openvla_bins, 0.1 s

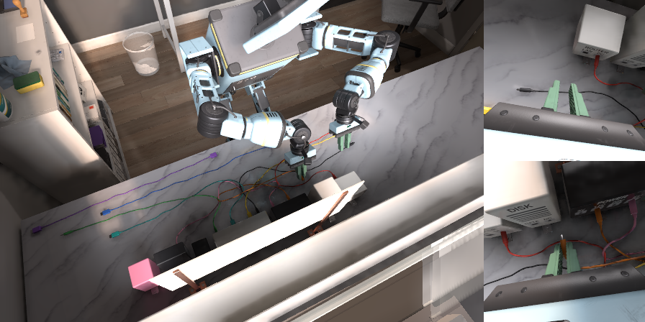R 238 57 1120, 17 78 60, -91 36 -21, 9. L 419 -61 1152, 18 78 59, -91 37 -21, 19. Base. Camera 1069, 0 -50 -87

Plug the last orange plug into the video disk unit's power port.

128 128 128 128 128 128 0 128 128 128 128 128 128 45 128 132 128
